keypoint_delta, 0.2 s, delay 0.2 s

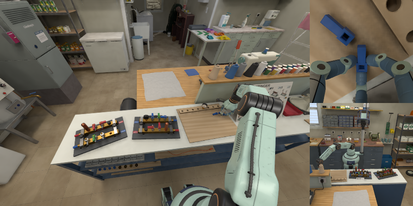R 572 692 525, 0 100 0, 87 -1 50, 18, tips 0 -16 147, 15 9 147, -15 9 147. Base. Head -6 47. Camera 715, 0 73 68, 100 0 0

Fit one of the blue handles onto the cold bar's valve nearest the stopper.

R500493500514500508486500492t500504497i493496496m507496496 E499500
